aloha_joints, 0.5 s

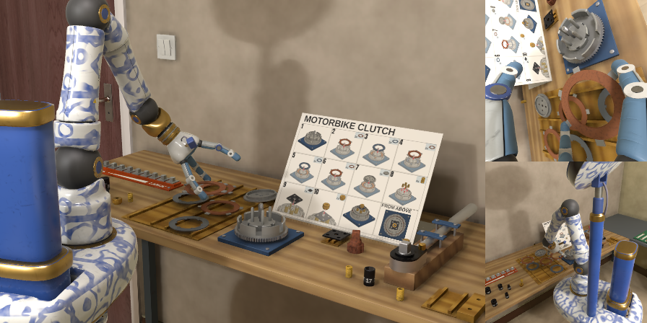R joints -1 8 -11 141 -79 41 -46, 384 -230 138, 17 -69 -70, -17 68 -71, 142, tips 0 -78 148, 71 38 147, -71 38 147. Torso joints 537. Base. Camera -1280 -765 693, 92 25 -28, 26 -96 0
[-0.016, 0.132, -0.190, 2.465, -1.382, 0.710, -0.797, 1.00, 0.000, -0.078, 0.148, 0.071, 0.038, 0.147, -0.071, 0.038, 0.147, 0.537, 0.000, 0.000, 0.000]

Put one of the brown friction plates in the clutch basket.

[0.198, 0.184, -0.368, 2.400, -1.601, 0.508, -0.832, 0.90, 0.000, -0.077, 0.148, 0.063, 0.036, 0.149, -0.064, 0.037, 0.149, 0.537, 0.000, 0.000, 0.000]
